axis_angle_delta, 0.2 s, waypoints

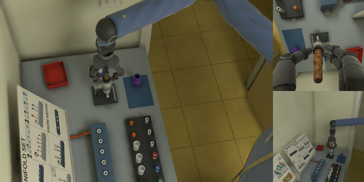R 854 -99 960, 0 0 -100, 88 47 0, 37, tips 0 -31 176, 15 29 178, -15 29 178. Base. Camera 364 720 2558, 19 -45 -87, -88 -47 5

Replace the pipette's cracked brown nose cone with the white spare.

position: 0.0 0.0 0.0; rotation: 0.00 0.01 -1.00 16.4; gripper: 3.8; thumb: 0.0 -0.1 0.0; index: 0.0 0.0 0.0; middle: 0.0 0.0 0.0
